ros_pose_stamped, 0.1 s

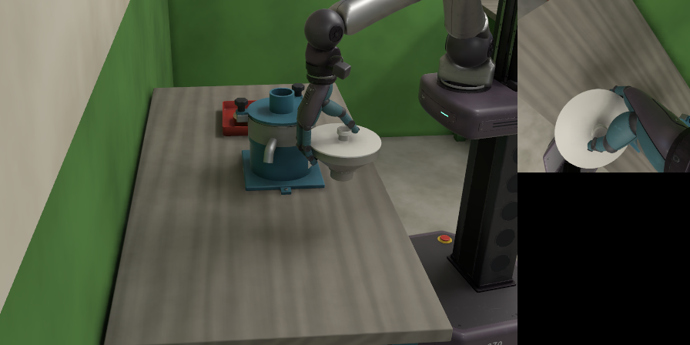R 531 300 188, -59 0 -81, 81 0 -59, 89, tips 16 2 125, 21 109 120, 4 102 125, -12 102 122, -29 105 101. Base. Camera 996 1455 784, -22 -85 -48, -97 25 0
pose: {position: {x: 0.5312, y: 0.2999, z: 0.1880}, orientation: {x: -0.671, y: -0.673, z: 0.219, w: 0.221}}
gripper: {position: 0.0885}
thumb: {thumb_x: 0.0157, thumb_y: 0.0020, thumb_z: 0.1254}
index: {index_x: 0.0215, index_y: 0.1094, index_z: 0.1202}
middle: {middle_x: 0.0038, middle_y: 0.1018, middle_z: 0.1253}
ring: {ring_x: -0.0122, ring_y: 0.1016, ring_z: 0.1215}
little: {little_x: -0.0286, little_y: 0.1051, little_z: 0.1012}
base: {forward: 0.0000, left: 0.0000, turn_left: 0.000}

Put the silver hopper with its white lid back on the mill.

pose: {position: {x: 0.5316, y: 0.2999, z: 0.2024}, orientation: {x: -0.670, y: -0.673, z: 0.218, w: 0.223}}
gripper: {position: 0.0732}
thumb: {thumb_x: 0.0159, thumb_y: 0.0355, thumb_z: 0.1233}
index: {index_x: 0.0209, index_y: 0.0986, index_z: 0.1234}
middle: {middle_x: 0.0050, middle_y: 0.0821, middle_z: 0.1251}
ring: {ring_x: -0.0121, ring_y: 0.0994, ring_z: 0.1221}
little: {little_x: -0.0285, little_y: 0.1051, little_z: 0.1012}
base: {forward: 0.0001, left: 0.0001, turn_left: 0.000}
